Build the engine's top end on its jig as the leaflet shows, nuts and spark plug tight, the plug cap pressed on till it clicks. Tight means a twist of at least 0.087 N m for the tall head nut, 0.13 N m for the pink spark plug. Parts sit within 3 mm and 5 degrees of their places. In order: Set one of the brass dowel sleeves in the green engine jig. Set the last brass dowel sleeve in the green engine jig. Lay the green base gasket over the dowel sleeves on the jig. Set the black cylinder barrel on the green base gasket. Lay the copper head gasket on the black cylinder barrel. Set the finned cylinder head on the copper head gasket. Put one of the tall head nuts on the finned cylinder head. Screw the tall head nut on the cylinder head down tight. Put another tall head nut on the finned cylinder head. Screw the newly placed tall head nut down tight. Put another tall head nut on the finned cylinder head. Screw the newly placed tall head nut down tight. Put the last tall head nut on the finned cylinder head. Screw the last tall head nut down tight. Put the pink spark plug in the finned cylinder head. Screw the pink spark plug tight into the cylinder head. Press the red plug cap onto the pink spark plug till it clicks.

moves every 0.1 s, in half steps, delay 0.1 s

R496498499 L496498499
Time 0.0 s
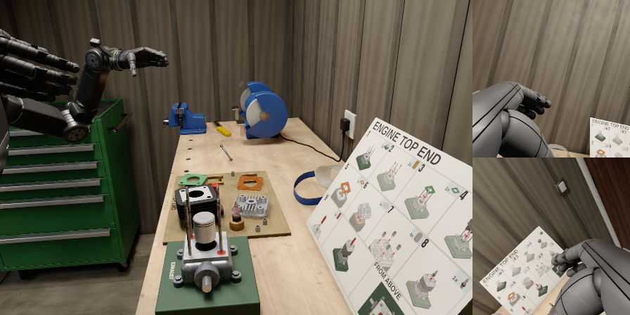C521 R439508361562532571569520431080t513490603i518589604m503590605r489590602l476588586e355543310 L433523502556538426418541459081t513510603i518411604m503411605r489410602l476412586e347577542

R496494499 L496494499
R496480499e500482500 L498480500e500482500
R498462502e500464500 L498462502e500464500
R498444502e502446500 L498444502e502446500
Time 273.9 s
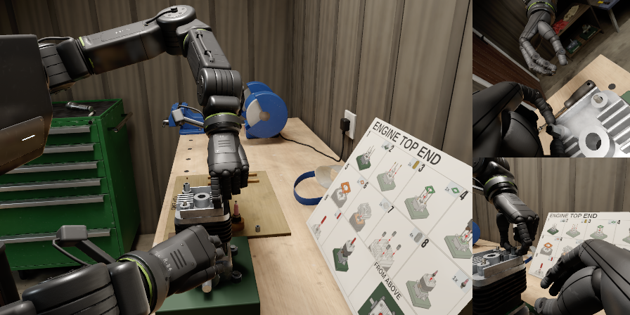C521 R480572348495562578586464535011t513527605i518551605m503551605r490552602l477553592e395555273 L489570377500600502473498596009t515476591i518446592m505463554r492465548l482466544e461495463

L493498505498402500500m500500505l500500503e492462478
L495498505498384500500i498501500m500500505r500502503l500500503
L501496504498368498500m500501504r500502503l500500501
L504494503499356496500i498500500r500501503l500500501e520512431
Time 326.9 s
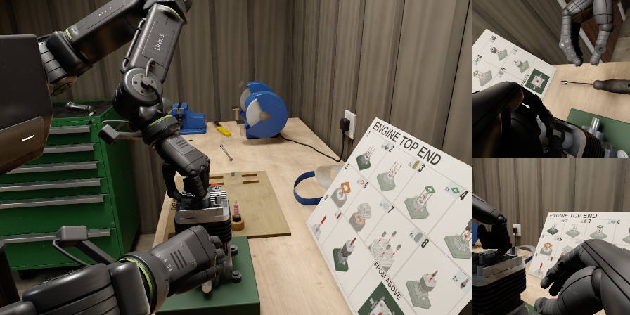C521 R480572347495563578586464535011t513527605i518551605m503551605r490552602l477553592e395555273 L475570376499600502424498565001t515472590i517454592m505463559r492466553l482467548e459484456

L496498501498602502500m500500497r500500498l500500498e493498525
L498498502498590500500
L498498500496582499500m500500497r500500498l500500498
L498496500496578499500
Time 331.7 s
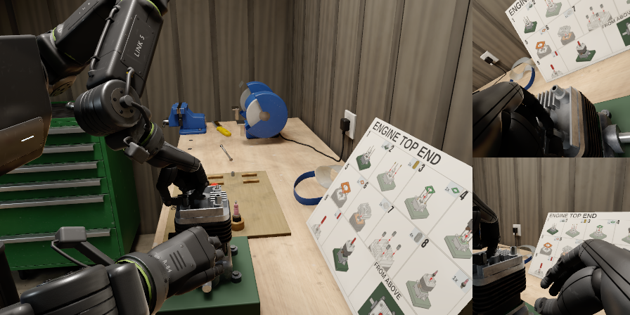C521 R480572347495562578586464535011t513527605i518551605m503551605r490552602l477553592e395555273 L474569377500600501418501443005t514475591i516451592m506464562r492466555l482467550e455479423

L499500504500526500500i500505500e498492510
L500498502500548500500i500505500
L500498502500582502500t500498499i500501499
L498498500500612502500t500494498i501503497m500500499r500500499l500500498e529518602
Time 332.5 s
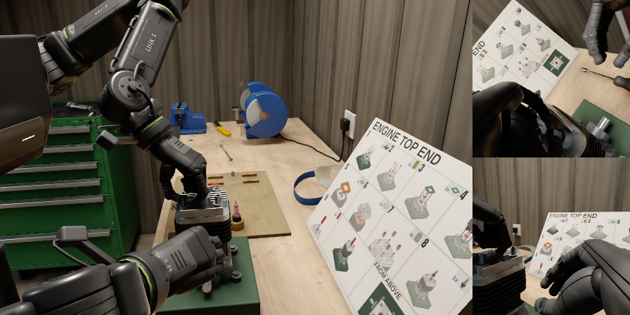C521 R480572348495563578586464535011t513527605i518551605m503551605r490552602l477553592e395555273 L475569376499600501408499540001t515473590i517454591m506464559r492466552l483467548e459482447

L496498499498630502500t501493497r500500498l500500498e504544603
L496500501498614502500m500500497r500500498l500500498e500532571
L495500503498600502500r500500498e494502527
L498498502496590499500e499508514
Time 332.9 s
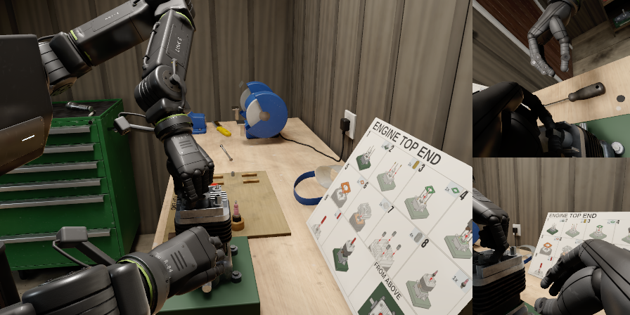C521 R480573347495562578587464535011t513527605i518551605m503551605r490552602l477553592e395555273 L475570376499600502456498590001t515472590i516453592m506464555r492466550l482467545e459486460

L498498500496582499500m500499498r500499498l500499498
L498498500496578499500
L498498502498584502500
L497498504500606502500
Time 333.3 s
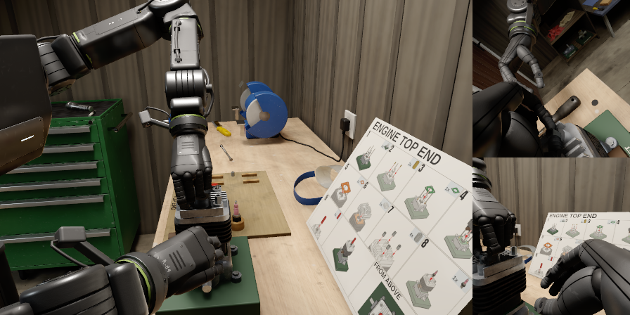C521 R480572347495563578586464535011t513527605i518551605m503551605r490552602l477553592e395555273 L474569375501600502501498600001t515472590i516454592m506463553r492465548l482466543e461496465

L495498503500626502500m500499499r499499499l500499499e532610472
L493498503497640504500
L493498503497632504500e527558418
L495498503497592504500
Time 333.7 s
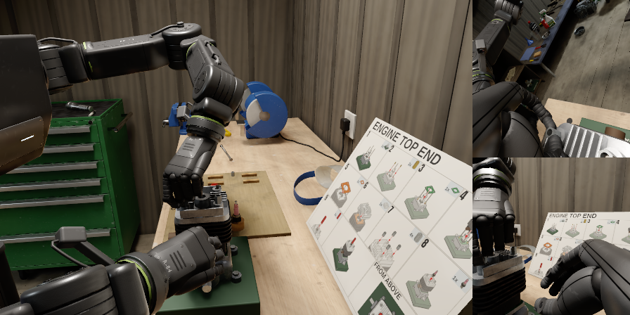C521 R480572347495562578586464535011t513527605i518551605m503551605r490552602l477553592e395555273 L474569375500600501568499574002t515472590i516454592m506462552r491465547l482465543e466512458

hold
hold
hold
hold
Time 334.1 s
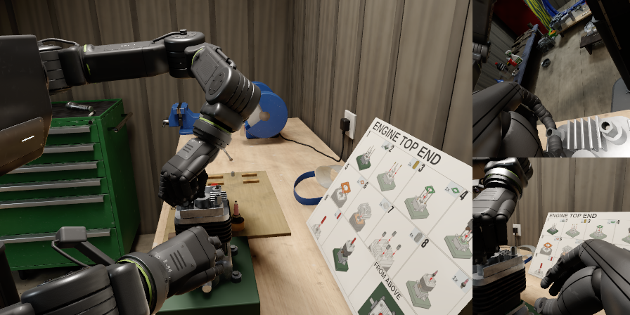C521 R480572347495562578586464535011t513527605i518551605m503551605r490552602l477553592e395555273 L474569375499600500581500558002t515472590i516454592m506462552r491465547l482465543e467514454

L497498504500498498500
L499498504500492498500t500497499i500504498
L499498504500474498500t500501500i500499500
L499498504500448500500e493488535
L501498504500414500500t500502500i500498500
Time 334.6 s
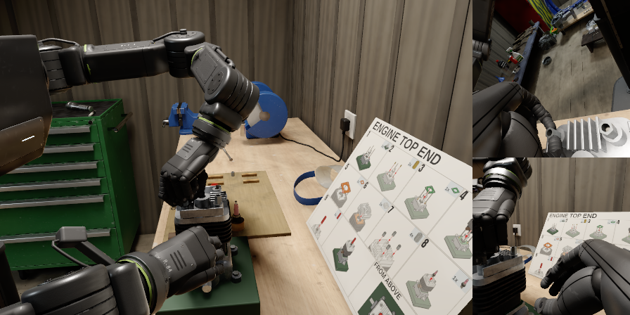C521 R480572347495562578586464535011t513527605i518551605m503551605r490552602l477553592e395555273 L474569375500600501577499564003t514473590i516453592m506462552r491465547l482465543e467513456

L503500505500384498500t500502500i500498500e476446567
L503500505498368498500t500504500i500497500
L500498502496366497500t500502500i500497500e463366513
L498496502496388499500t500499500i500498499e461348472
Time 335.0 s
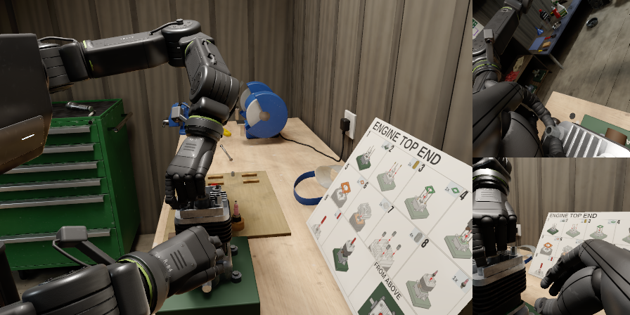C521 R480572348495562578586464535011t513527605i518551605m503551605r490552602l477553592e395555273 L475570376501600503523497597008t514476590i516449593m506462552r491465547l482465543e462501465

L496494501496416499500i499497499m500501502r500500501l500500501e457346432
L495496503498440502500m500501505r500500503l500501503e448356402
L493498505500450502500i499499500r500501503l501503504e475432452
L496498507500452502500m500500505r500501505l500501503e502506509
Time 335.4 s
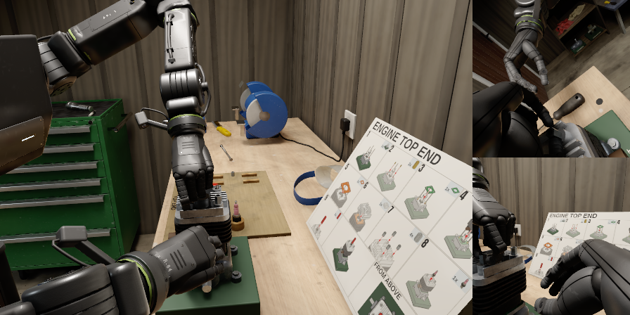C521 R480572347495562578586464535011t513527605i518551605m503551605r490552602l477553592e395555273 L475569375500600501474499597008t514475590i515446592m506463556r491465549l482466545e455477453

L499498506500446500500m500500505
L504500509498422498500r500501504l500500501
L503498507498392498500r500500502l500500501e526550493
L500496502499368496500m500500501r500500502l500500501
